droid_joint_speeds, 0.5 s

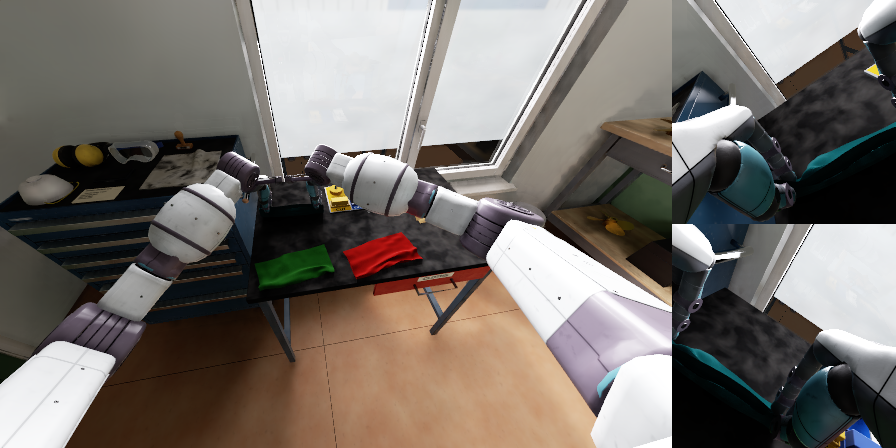R joints 88 28 -70 86 36 -72 56, 874 -52 882, 1 0 -100, 100 0 1, 0, tips 21 39 153, 29 59 154, 6 59 153. L joints 72 25 -43 87 26 -78 37, 878 132 879, 0 1 -100, -100 0 0, 2, tips 21 -48 153, 30 -67 155, 6 -74 153. Torso joints 465. Base. Head -10 45. Camera 204 -14 1427, 70 -12 -71, -17 -99 0

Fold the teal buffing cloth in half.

[-0.09, 0.07, -0.01, 0.18, -0.08, -0.04, 0.10, 1.00, 0.000, 0.000, 0.000, 0.000, 0.000, 0.000, 0.000, 0.000, 0.000, -0.14, 0.07, 0.00, 0.20, -0.05, -0.03, 0.08, 1.00, 0.000, 0.000, 0.000, 0.000, 0.000, 0.000, 0.000, 0.000, 0.000, 0.000, 0.000, 0.000, 0.000, 0.00, 0.00]
